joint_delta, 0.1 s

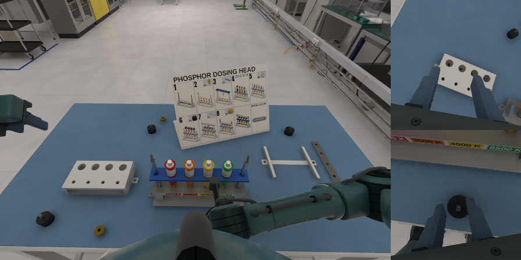R joints 53 28 -99 127 27 -87 -96, 294 -35 68, 33 11 -94, 32 -95 0, 30. L joints 109 90 -103 125 71 -73 -133, 433 400 304, 51 8 -86, 17 -99 1, 45. Torso joints 479. Base. Head 0 45. Camera 111 0 610, 71 0 -70, 0 -100 0

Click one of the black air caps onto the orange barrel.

R489501488480483521498500 B500500500
